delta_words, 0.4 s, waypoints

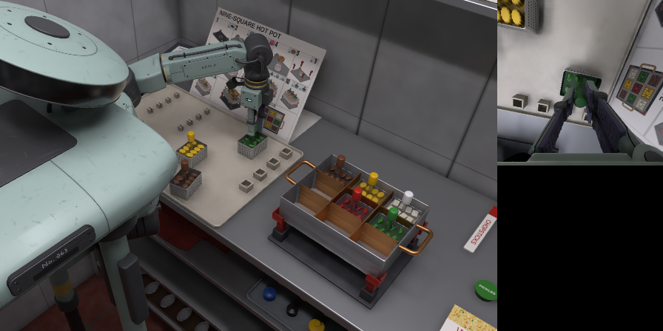R 49 854 1126, 0 100 1, 42 -1 91, 18. Base. Camera 945, 3 66 75, 100 -4 0

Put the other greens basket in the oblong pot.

R right 8 up 97 near 28 ccw 11 close 8 B500500500
